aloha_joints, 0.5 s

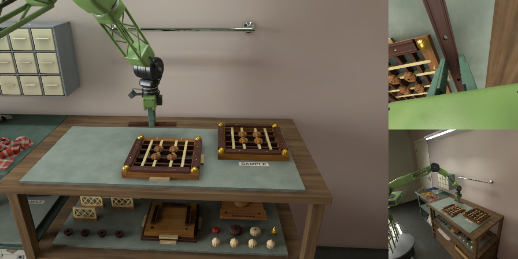R joints 0 66 75 0 39 -118, 1036 9 70, 1 0 -100, 88 48 1, 24. Torso joints 816. Base. Camera 53 -747 625, 79 45 -42, 49 -87 -1
[-0.008, 1.145, 1.311, 0.007, 0.679, -2.065, 0.23, 0.816, 0.000, 0.000, 0.000]

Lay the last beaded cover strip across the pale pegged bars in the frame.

[0.084, 1.142, 1.354, 0.002, 0.644, -2.109, 0.00, 0.816, 0.000, 0.000, 0.000]
